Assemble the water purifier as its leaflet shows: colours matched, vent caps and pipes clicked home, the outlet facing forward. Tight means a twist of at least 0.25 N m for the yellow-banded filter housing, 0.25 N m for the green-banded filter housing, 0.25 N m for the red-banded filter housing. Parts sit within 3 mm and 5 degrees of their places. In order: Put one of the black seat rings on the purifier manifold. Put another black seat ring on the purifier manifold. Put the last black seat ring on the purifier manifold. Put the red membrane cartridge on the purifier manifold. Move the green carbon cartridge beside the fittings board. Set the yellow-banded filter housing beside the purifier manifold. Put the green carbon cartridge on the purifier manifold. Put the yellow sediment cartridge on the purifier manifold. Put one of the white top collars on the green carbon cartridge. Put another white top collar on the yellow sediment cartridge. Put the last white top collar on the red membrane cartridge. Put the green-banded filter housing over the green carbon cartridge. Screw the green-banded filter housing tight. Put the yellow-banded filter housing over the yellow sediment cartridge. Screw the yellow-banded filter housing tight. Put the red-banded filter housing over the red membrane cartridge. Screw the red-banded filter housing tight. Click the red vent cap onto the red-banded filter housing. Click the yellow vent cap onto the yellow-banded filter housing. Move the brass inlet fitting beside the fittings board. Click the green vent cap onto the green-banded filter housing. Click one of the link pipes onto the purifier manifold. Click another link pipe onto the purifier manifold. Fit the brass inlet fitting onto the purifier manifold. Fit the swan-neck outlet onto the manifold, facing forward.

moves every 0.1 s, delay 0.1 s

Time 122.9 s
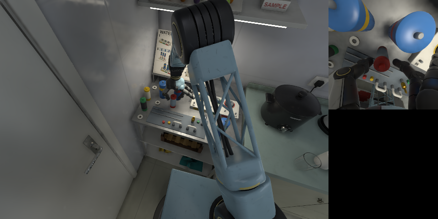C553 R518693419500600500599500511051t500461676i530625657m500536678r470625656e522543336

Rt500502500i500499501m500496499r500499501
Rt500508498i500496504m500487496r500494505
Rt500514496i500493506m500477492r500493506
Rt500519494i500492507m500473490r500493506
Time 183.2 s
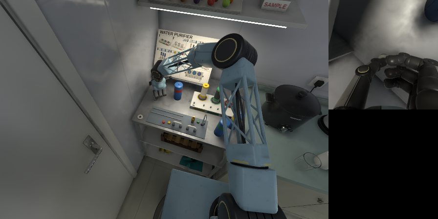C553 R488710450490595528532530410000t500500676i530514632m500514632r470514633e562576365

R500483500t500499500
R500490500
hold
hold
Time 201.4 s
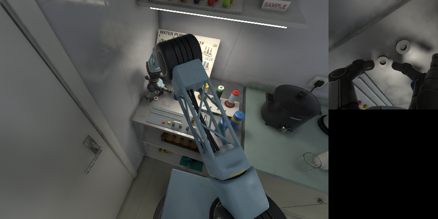C553 R486714435500600500577500564042t500466658i530625657m500532660r470622659e512570351

hold
R500500500
hold
Rt500503500m500498500r500502498
Rt500506500m500495500
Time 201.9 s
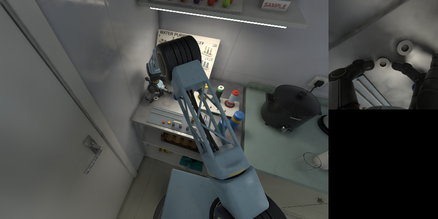C553 R486716435500600500577500564042t500466658i530625657m500532660r470622659e512571352

Rt500510500m500491500
Rt500511500m500489500r500503497
Rt500510500m500490500
Rt500498499i500499501m500498498r500503497
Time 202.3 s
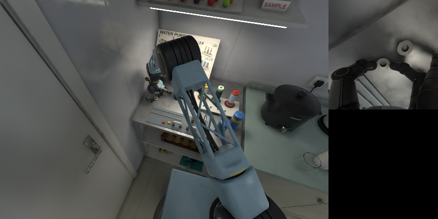C553 R486716435500600500577500564028t500474658i530625657m500525661r470621660e512571352

Rt500498497i500494505m500496496r500500499
Rt500498497i500493506r500499501
R500499500t500503498i500493506m500494498r500498501
R500495500i500492506
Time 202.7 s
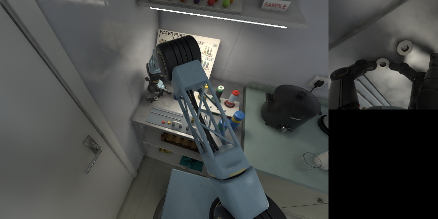C553 R486716435500600500577500564028t500472657i530621660m500524659r470618663e512571352

R500491500m500496500r500499500
R500493500t500504499i500495504m500496499r500494504
Rt500505499i500494504m500495499r500492505
Rt500505498i500494504m500494498r500492505
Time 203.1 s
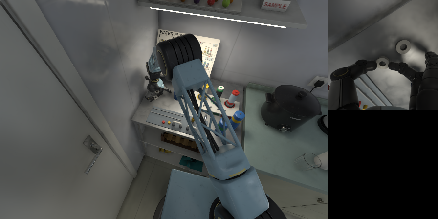C553 R486713435500600500577500564026t500473658i530613666m500523660r470616664e512569351

Rt500506498m500492498r500493505
R501498500i500494503m500491497r500494504
R501489500t500507497i500494503r500493504
R500477500i500493504m500490496r500492505
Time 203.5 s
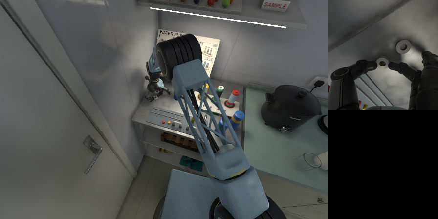C553 R486713435500600500577500564026t500473658i530607670m500522660r470607670e513569351

R500463499i500492504r500492504
R500453500
R501448500i500495502r500495502
R502447500500501499500
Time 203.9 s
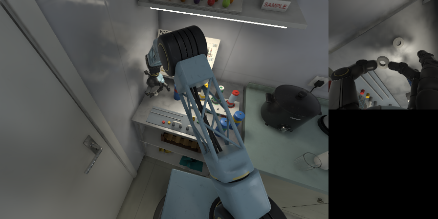C553 R486698435500600500577500564026t500473658i530598675m500522660r470598675e514560346

R506447500500504500500
R512449500500508500500
R523453499500513500500
R531459498500518501500
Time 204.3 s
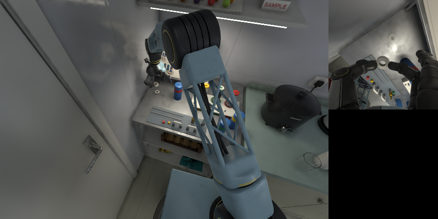C553 R489675435500600501581499559026t500473658i530596676m500522660r470595676e518548339

R541472498500525502500
R549485498500530502500
R552496498500532502500
R553501498501532502500
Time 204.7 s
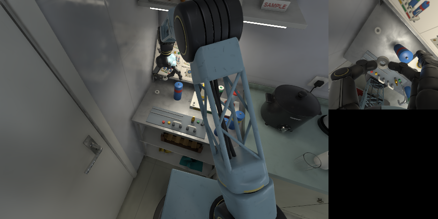C553 R505663434498600502596501527026t500473658i530596676m500522660r470595676e524538333

R554503497501532502500
R554504497500532502500
R554503497500532503500
R554503498500532503500
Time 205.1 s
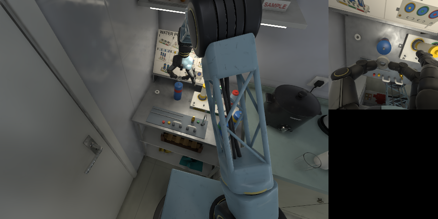C553 R529664434496600505597505477025t500473658i530596676m500522660r470595676e531535331

R554503497500532503500
R553504497500532503500
R552504498499532503500
R550505498499530503500
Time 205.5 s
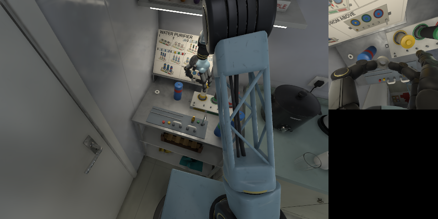C553 R553665433493599508574510434025t500473658i530596676m500522660r470595676e537533332

R540506498500524503500
R529506498500517502500
R515509499500509501500
R504513500
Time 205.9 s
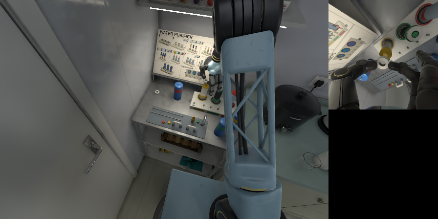C553 R570668432492599509544512411025t500473658i530596676m500522660r470595676e542535335

R500509500
hold
hold
hold
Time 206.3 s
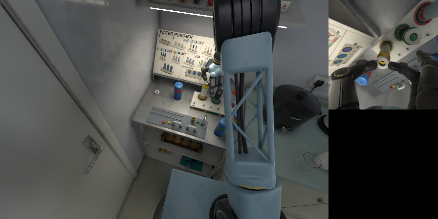C553 R572671432492599510542512410025t500473658i530596676m500522660r470595676e543536337

R499505500501500501500
R499510500
R500512500501500501500
R500510500
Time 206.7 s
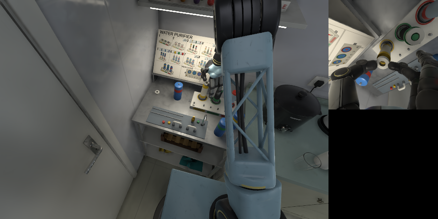C553 R571673432491599511542513410025t500473658i530596676m500522660r470595676e543537337

hold
R500501500
hold
hold
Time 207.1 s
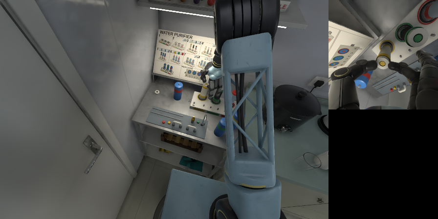C553 R571676432490599511542514410026t500473658i530596676m500522660r470595676e544538338

Rt500504498m500495498
Rt500500499m500499500
Rt500499500m500501500
Rt500499500
Rt500499500m500502500
Rt500498500
Rt500494500i500502499m500506500r500502499
Rt500492500i500514492m500508500r500515492
